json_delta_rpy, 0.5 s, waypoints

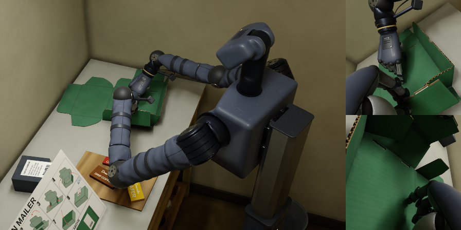R 662 -139 14, 27 5 -96, -16 99 1, 62, tips 11 -7 124, 12 97 125, 6 44 73, -10 40 65, -22 39 58. L 543 11 120, 4 -6 -100, -56 83 -7, 0, tips 16 -45 121, 24 -56 124, 10 -56 124, -10 -43 56, -22 -42 51. Base. Camera -499 1075 1486, 45 -58 -68, -76 -64 4

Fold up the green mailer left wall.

{"right": {"position": {"x": -2.0, "y": -0.9, "z": -15.2}, "rotation": {"roll": -0.5, "pitch": 1.0, "yaw": 0.0}, "grip": 0.61, "thumb": {"thumb_x": 3.5, "thumb_y": 3.7, "thumb_z": 1.0}, "index": {"index_x": 2.7, "index_y": 0.3, "index_z": 0.4}, "middle": {"middle_x": 0.0, "middle_y": 0.0, "middle_z": -0.3}, "ring": {"ring_x": -0.1, "ring_y": -0.1, "ring_z": 0.1}, "little": {"little_x": 0.7, "little_y": 0.1, "little_z": -0.8}}, "left": {"position": {"x": 42.9, "y": -66.0, "z": 15.2}, "rotation": {"roll": 11.0, "pitch": 7.1, "yaw": 0.7}, "thumb": {"thumb_x": 4.9, "thumb_y": -25.6, "thumb_z": -14.8}, "index": {"index_x": -3.2, "index_y": 14.9, "index_z": -6.8}, "middle": {"middle_x": -5.0, "middle_y": 16.2, "middle_z": -9.2}, "ring": {"ring_x": -0.1, "ring_y": -0.3, "ring_z": -0.3}, "little": {"little_x": 0.4, "little_y": 0.0, "little_z": 0.2}}, "base": {"forward": 0.1, "left": 0.0, "turn_left": 0.0}}
